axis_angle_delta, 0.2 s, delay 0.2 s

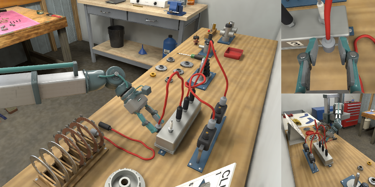R 521 -673 915, -12 -78 -62, -98 20 -6, 37. Base. Camera -3 -822 1438, 76 30 -58, 37 -93 0

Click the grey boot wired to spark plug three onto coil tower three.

position: 0.0 0.0 -0.1; gripper: 0.0
base: 0.0 0.0 0.0
